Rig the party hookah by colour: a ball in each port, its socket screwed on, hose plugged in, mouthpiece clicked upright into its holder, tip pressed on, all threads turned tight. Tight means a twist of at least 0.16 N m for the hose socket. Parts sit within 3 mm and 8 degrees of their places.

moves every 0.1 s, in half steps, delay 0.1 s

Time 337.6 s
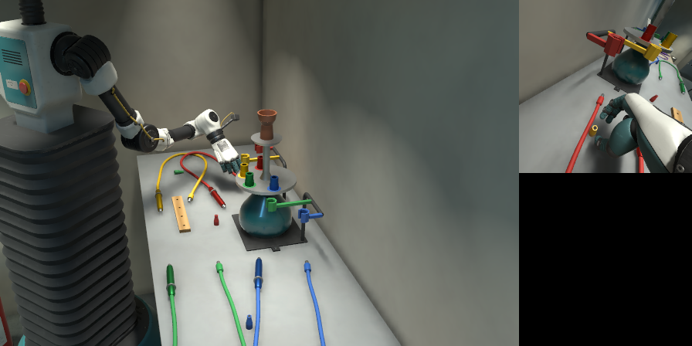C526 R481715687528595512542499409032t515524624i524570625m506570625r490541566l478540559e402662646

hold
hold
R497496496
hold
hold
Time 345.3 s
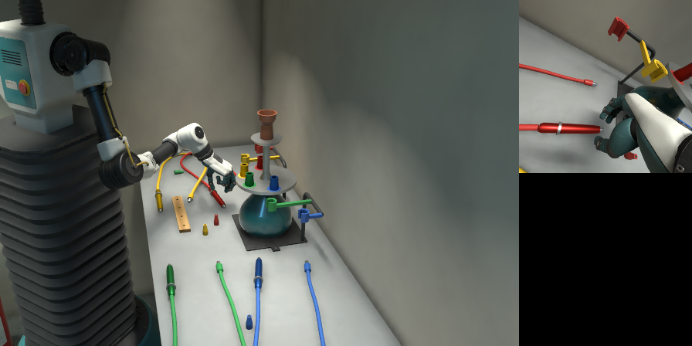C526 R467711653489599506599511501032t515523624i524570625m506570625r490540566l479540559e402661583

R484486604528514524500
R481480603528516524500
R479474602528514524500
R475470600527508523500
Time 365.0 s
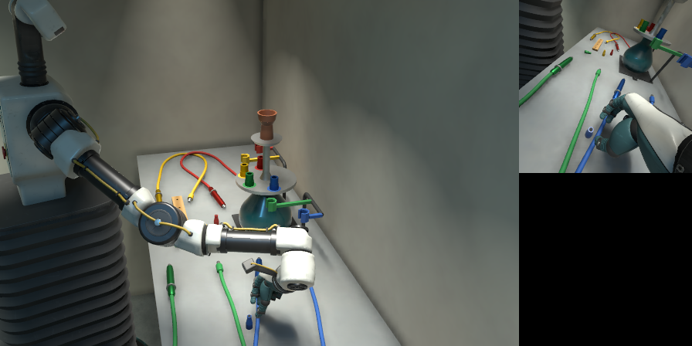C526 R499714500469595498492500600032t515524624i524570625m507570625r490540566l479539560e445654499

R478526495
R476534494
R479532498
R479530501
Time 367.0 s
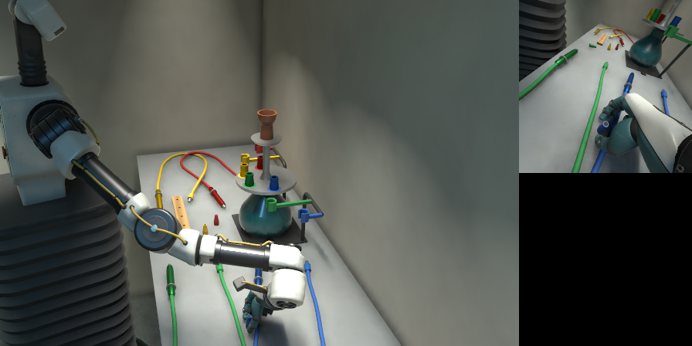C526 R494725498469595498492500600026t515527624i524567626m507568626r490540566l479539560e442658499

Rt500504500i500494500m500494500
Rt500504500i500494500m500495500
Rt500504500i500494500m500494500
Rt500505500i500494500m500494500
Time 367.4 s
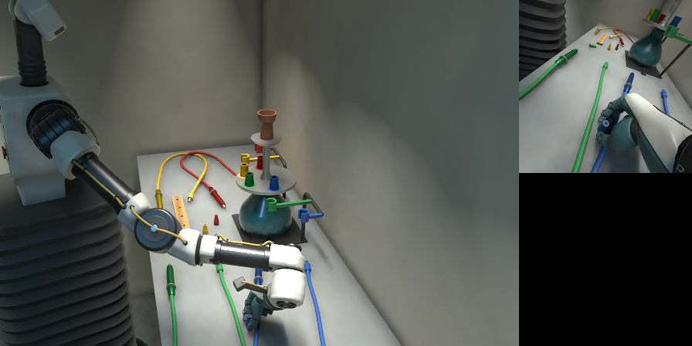C526 R494725498469595498492500600014t515532624i524560626m507561626r490540566l479539560e442658499

Rt500500499i500499500m500497500
Rt501508497i499496498m499497498r500500499l500501499
Rt502517494i498493497m499494496r500500497l501500497
Rt502522492i498490496m499492495
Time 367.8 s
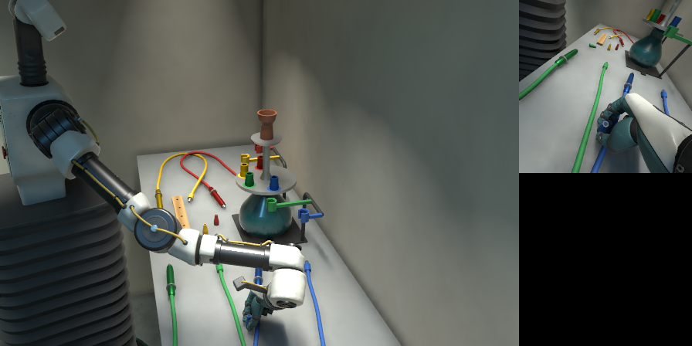C526 R494725499469595498492500600012t515531624i524558626m507558626r490540566l479539560e442658499

R495486502t502520493r500500497l501501497
R495472502m500491496r500500497l501500497
R497452505496502498500i497490496r500500497
R501432512492504498500r500500497l500500498
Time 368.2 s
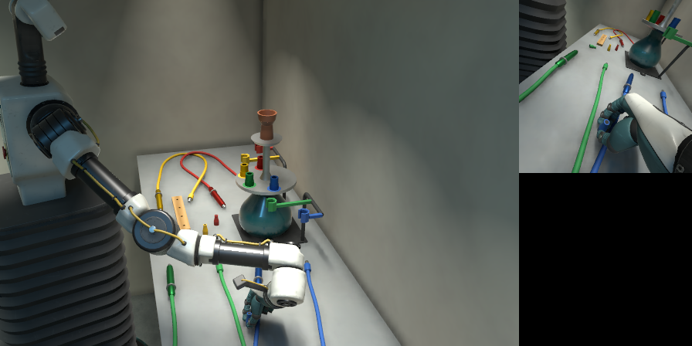C526 R494723498469595498492500600009t515534624i525557626m506558625r490540562l479540556e441658497

R506428528485512499500
R509440552477520497500r500500497l500500498
R508452572471526494500
R498456587474528493500r500501498l500501498
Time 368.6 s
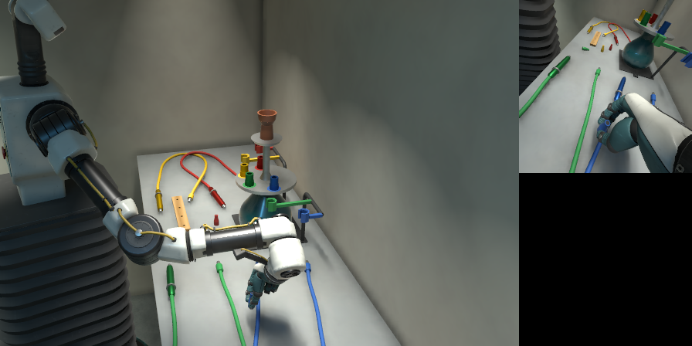C526 R496711504470595489500511599009t515534624i524557625m507558625r490540559l479539554e435657488

R484456596481528493500
R470458597488526492500
R461460593495524493500t501518494r499501499l500501499
R453462591500522496500
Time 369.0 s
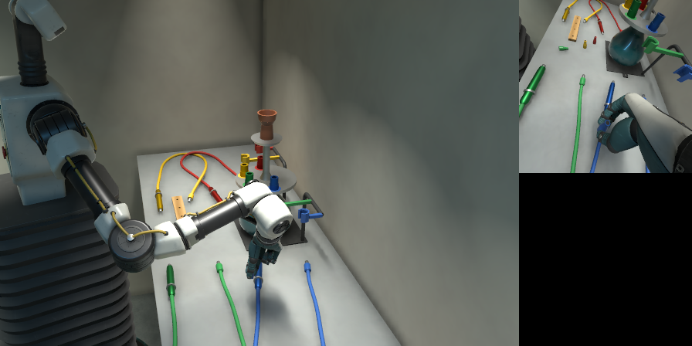C526 R494702522472594480520526595009t515534624i524557625m507558625r491541557l479540552e430659484

R448464588503520495500
R441466584506518497500r500501499l500501500
R436468580507516499500
R433470578511514501500
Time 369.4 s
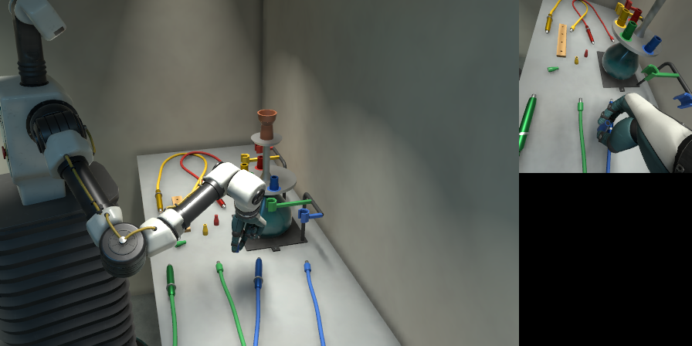C526 R483695541474595485534524591009t515534624i524557625m507559625r490542557l478541551e426659480

R439480579515516501500
R462502582520520497500
R490526585523524494500
R514548582522526493500
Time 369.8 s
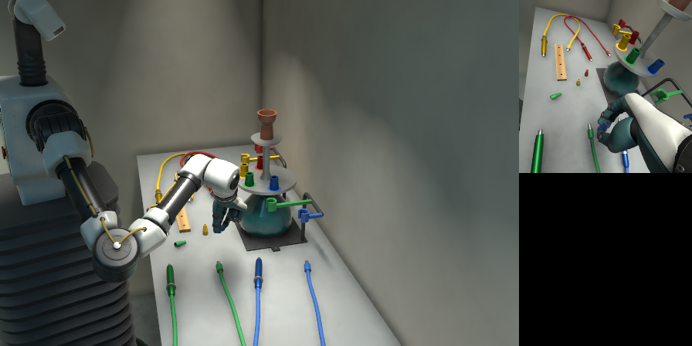C526 R472692557474596498545514588009t515534624i524557625m507559625r490542556l478542551e421664482

R524562575517526493500
R518568574513524496500
R505566577510522498500
R491562583506520501500
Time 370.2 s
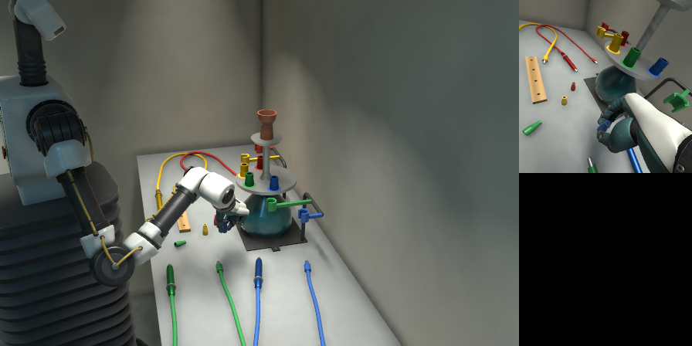C526 R476704574478596516561501579009t515534624i524557625m507559625r490542556l478542551e410687506

R484560579503516504500
R480560564501510503500
R485558542499506502500
R490548520
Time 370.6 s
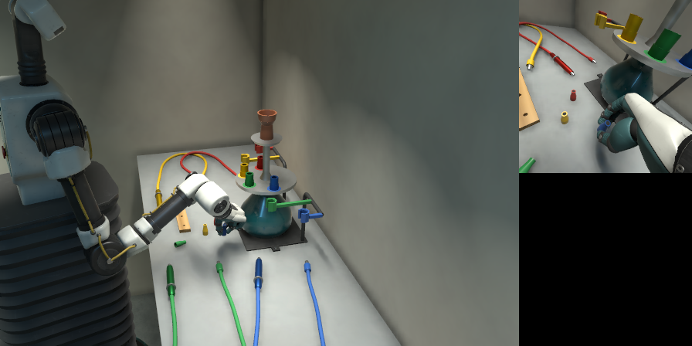C526 R473718591478595522570500571009t515534624i524557625m507559625r490542556l478542551e398696532

R497534505
R498516499
hold
hold
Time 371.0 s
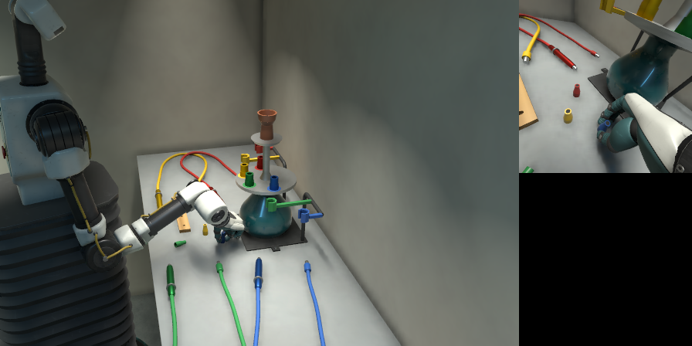C526 R472725593478595522571500570009t515534624i524557625m507559625r490542556l478542551e394697536

Rt502517495i499491497m499492496r500501500
R497496501t501508498i499496499m500496498
Rt500499500i500501500m500501500r500499500
R499494502t500497500i499503500m500502500r500499500
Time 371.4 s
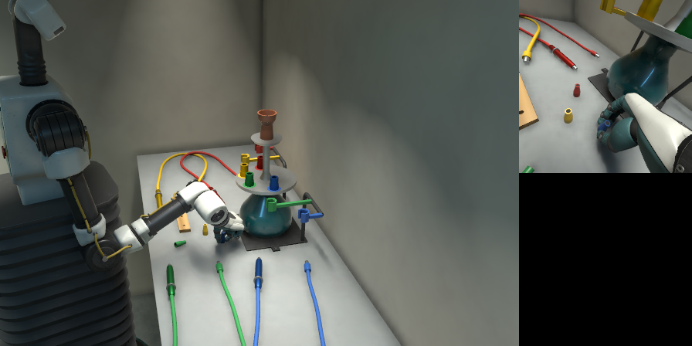C526 R472725593478595522571500570009t515534624i524557625m506559625r490543556l478542551e394697536

R500472500t500495500i500504500m500504500
R505450496500502500500t500488500i500513500m500512500r500499502l500499501
R514444478496508503500t500490500r500499506l501498505
R526450457492518507500t500494500l500499503
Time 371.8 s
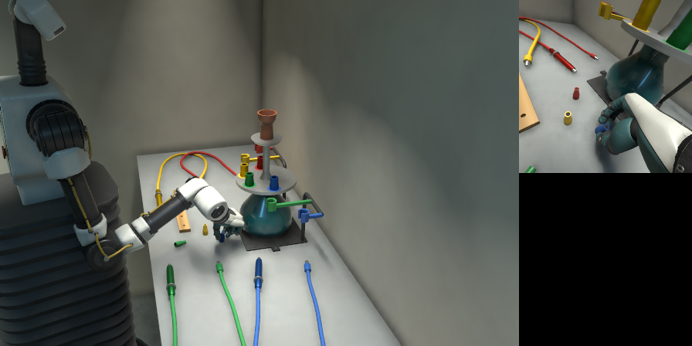C526 R473721592478595522571500570020t515528624i524563626m507564625r490542557l478542551e396697536

R540464435488530510500i500503500m500502500l501498505
R548476419488540510500r500500502l500499504
R554478413487544507500r500500502
R557476417488546505500r500500502l500500502
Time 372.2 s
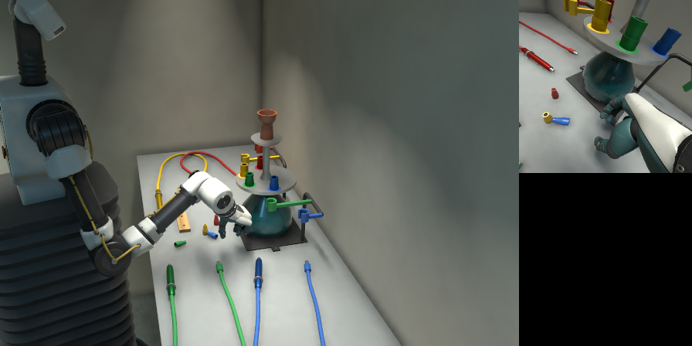C526 R480713580477595520584509554034t515522624i524572626m507572625r490541562l479539557e404694525

R564478425490546502500r500500502l501500501
R571484433492544498500r500500502
R579492444497538494500
R587498450500534491500
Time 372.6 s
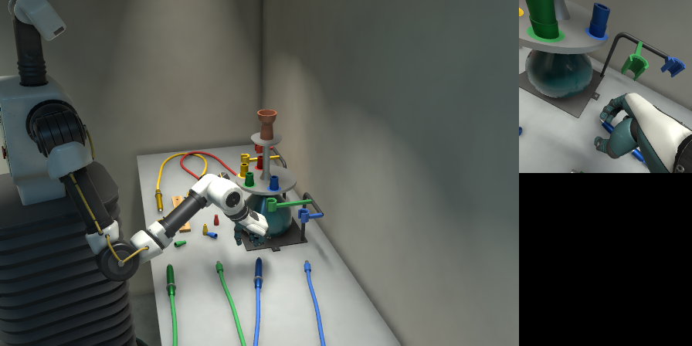C526 R494710563481596520596514523034t515522624i524572626m507571625r490541565l479539559e412689514

R590498452503532490500
R589500454506528489500
R590510465508518488500
R590522479513506489500
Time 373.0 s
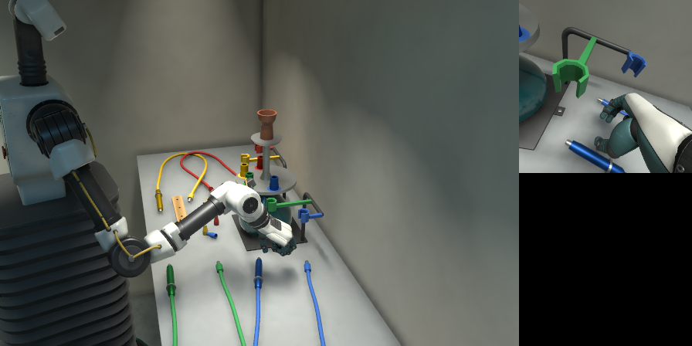C526 R514710553492596526600508501034t515522624i524572626m507571625r490541566l479539559e421684512

R582528490514500489500
R565526495512500490500
R536514500508500493500
hold
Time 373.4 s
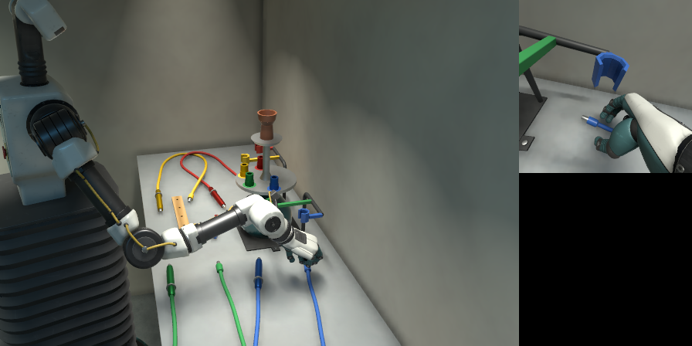C526 R532715550499594534600502498034t515522624i524572626m507571625r490541566l479539559e429680516

R496498503
hold
R498500504
R505512507
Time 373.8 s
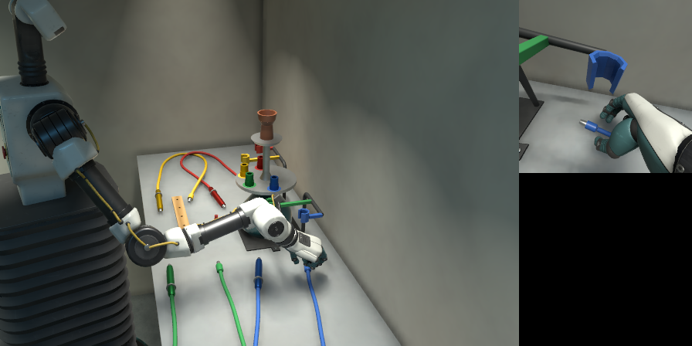C526 R533716550500593536600500498034t515522624i524572626m507571625r490541566l479539559e429680516

R511524513
R511530514
R506528514498502499500
R502528514
